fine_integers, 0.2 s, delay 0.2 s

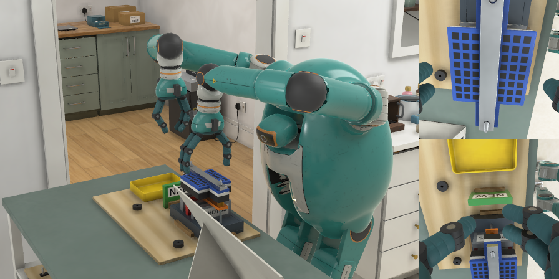R 412 -145 241, 0 0 -100, -100 2 0, 26, tips 0 -22 145, 12 21 147, -12 21 147. L 410 42 188, 6 0 -100, -100 2 -6, 110, tips 0 64 145, 12 -63 147, -12 -63 146. Base. Camera 1219 1401 797, -49 -81 -32, -86 52 0
41161,-14464,24094,22014,-22381,-60,2602,0,-2195,14532,1152,2121,14668,-1152,2114,14668,41044,4151,18804,-21722,22137,-688,10993,0,6381,14516,1151,-6305,14688,-1151,-6337,14623,0,0,0

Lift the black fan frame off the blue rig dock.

41174,-14462,24077,22013,-22379,-63,2577,0,-2175,14529,1152,2063,14718,-1151,2118,14699,41189,4065,14359,-21722,22141,-698,10993,0,6384,14510,1151,-6296,14696,-1152,-6300,14631,3,3,0
